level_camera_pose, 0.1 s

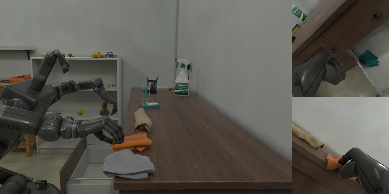R -89 293 761, 74 67 6, 67 -74 5, 4, tips 15 36 125, 21 54 126, 4 55 125, -12 49 122, -28 54 109. L -250 415 1584, -10 99 -1, -99 -10 -3, 22, tips 15 -28 124, 21 -66 125, 4 -66 125, -12 -66 122, -28 -67 110. Base. Camera 1108, 0 18 98, 100 -1 0
R478573440574567506567426505004t500500500i500500500m500500500r500500500l500500500 L437604646490599499401490497022t500500500i500500500m500500500r500500500l500500500 B500500500

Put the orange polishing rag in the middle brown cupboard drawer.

R478573440574567506567426505000t500506500i500494499m500495500r500497500l500495500 Li500499500
